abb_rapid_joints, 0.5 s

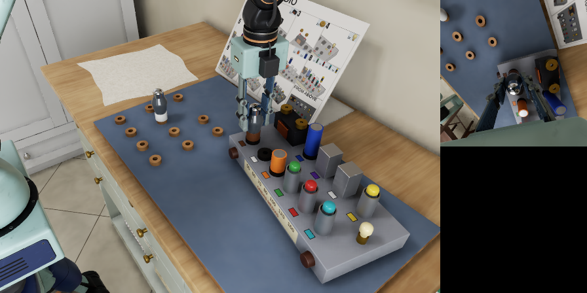R joints -15 33 -29 94 19 57 -98, 548 -53 131, 1 0 -100, 98 -21 1, 38. Torso joints 415. Base. Camera 117 -523 600, 44 61 -66, 81 -59 0
MoveAbsJ [-15.5,33.4,-29.3,94.5,18.9,56.7,-98.0], vmax, fine, tool0;
g_MoveTo 38.1;
Set_torso [415.4];
Set_base [0.0,0.0,0.0];

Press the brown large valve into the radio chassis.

MoveAbsJ [-15.7,33.7,-29.3,94.2,18.5,56.9,-97.5], vmax, fine, tool0;
g_MoveTo 57.3;
Set_base [-0.1,0.0,0.0];
